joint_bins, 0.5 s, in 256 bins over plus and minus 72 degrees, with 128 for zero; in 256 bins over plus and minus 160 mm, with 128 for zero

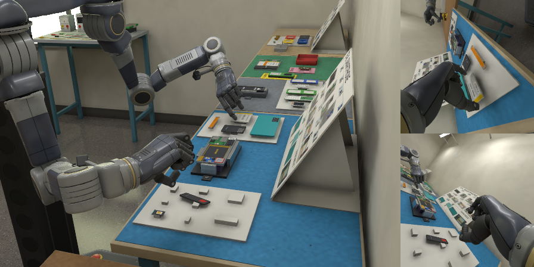R joints 19 18 21 93 83 -98 -71, 477 -210 121, 43 64 -64, 36 53 77, 18, tips 17 24 107, 17 70 108, 6 44 74, -10 40 66, -22 39 59. L joints 76 33 -50 93 74 -93 -111, 465 332 39, 57 -1 -82, 0 100 -1, 58, tips 15 3 124, 15 -96 125, 6 -43 74, -10 -40 66, -22 -39 59. Torso joints 542. Base. Camera 749 -922 528, -29 87 -40, 95 30 -4

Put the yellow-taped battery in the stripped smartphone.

128 128 128 128 128 128 128 48 128 128 128 128 128 128 128 128 128 128 128 128 128 128 128 129 126 127 128 126 129 127 153 128 128 128 128 128 128 128 128 128 128 128 128 128 128 128 128 128 128 128
